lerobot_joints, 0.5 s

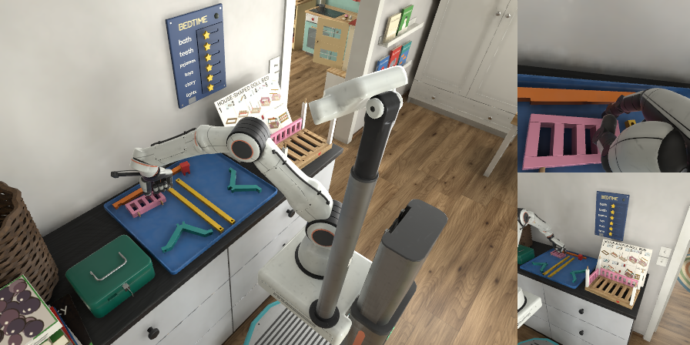R joints -22 40 82 -45 58 65, 715 202 41, -15 13 -98, 74 -64 -20, 0, tips 47 111 134, 41 156 172, 8 57 91, -14 54 84, -31 53 77. Torso joints 571. Base. Camera -237 675 1086, 49 -57 -67, -75 -66 2
{"j1.pos": -22.1, "j2.pos": 39.7, "j3.pos": 82.1, "j4.pos": -45.3, "j5.pos": 58.3, "j6.pos": 64.8, "grip.pos": 0, "thumb_x.pos": 46.6, "thumb_y.pos": 110.8, "thumb_z.pos": 134.1, "index_x.pos": 41.2, "index_y.pos": 156.2, "index_z.pos": 172.2, "middle_x.pos": 7.8, "middle_y.pos": 57.2, "middle_z.pos": 91.2, "ring_x.pos": -14.1, "ring_y.pos": 53.6, "ring_z.pos": 83.6, "little_x.pos": -31.3, "little_y.pos": 52.9, "little_z.pos": 77.4, "t1.pos": 570.6, "forward.pos": 0.0, "left.pos": 0.0, "turn_left.pos": 0.0}

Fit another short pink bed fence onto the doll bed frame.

{"j1.pos": -22.4, "j2.pos": 36.6, "j3.pos": 87.2, "j4.pos": -45.6, "j5.pos": 56.5, "j6.pos": 66.9, "grip.pos": 0, "thumb_x.pos": 46.5, "thumb_y.pos": 110.7, "thumb_z.pos": 134.0, "index_x.pos": 41.1, "index_y.pos": 156.0, "index_z.pos": 172.3, "middle_x.pos": 7.7, "middle_y.pos": 56.4, "middle_z.pos": 90.9, "ring_x.pos": -14.2, "ring_y.pos": 53.8, "ring_z.pos": 83.4, "little_x.pos": -31.1, "little_y.pos": 52.9, "little_z.pos": 77.3, "t1.pos": 570.6, "forward.pos": -0.2, "left.pos": -0.2, "turn_left.pos": 0.0}
